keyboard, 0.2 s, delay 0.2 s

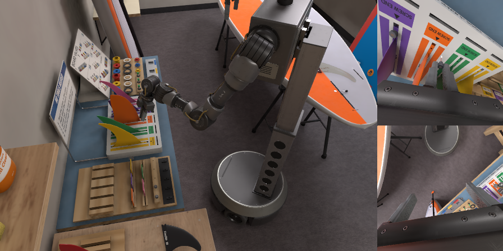R 200 598 1317, 0 100 0, -46 0 -89, 110. L -258 1027 1027, -31 94 -16, 45 -1 -89, 12. Base. Camera 1105, -1 73 68, 100 1 0

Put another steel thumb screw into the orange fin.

L> a1 f1 w3 x12
